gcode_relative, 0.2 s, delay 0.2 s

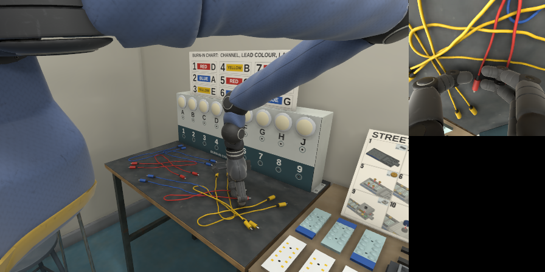R 600 -373 3, 5 -11 -99, 93 38 0, 16, tips 0 -20 158, 15 18 159, -15 18 160. Base. Camera -148 -495 511, 89 31 -33, 32 -95 -1

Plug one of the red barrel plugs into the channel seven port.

G91 G1 X-0.1 Y-0.1 Z-1.0 A0.0 B0.0 C0.0 S7.2
M100 (thumb) 0.0 2.6 -0.1
M100 (index) 0.0 -2.6 -0.6
M100 (middle) 0.0 -2.3 -0.2
